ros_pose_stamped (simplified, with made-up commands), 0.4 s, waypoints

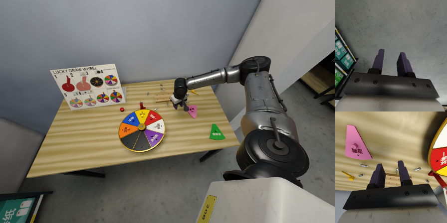R 394 -473 127, 1 0 -100, 43 90 1, 34. L 360 330 187, 0 0 -100, -86 -51 0, 34. Base. Head -56 57. Camera 199 -58 737, 31 -46 -83, -83 -56 0
right_pose: {position: {x: 0.3945, y: -0.4728, z: 0.1268}, orientation: {x: 0.220, y: 0.976, z: 0.002, w: 0.004}}
right_gripper: {position: 0.0338}
left_pose: {position: {x: 0.3602, y: 0.3301, z: 0.1874}, orientation: {x: -0.868, y: 0.497, z: 0.000, w: 0.002}}
left_gripper: {position: 0.0338}
base: {forward: 0.0000, left: 0.0000, turn_left: 0.000}
head: {pan: -0.977, tilt: 0.988}

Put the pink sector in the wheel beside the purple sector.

right_pose: {position: {x: 0.3135, y: -0.5637, z: 0.0634}, orientation: {x: 0.138, y: 0.990, z: 0.001, w: 0.002}}
base: {forward: 0.0000, left: -0.0001, turn_left: 0.000}
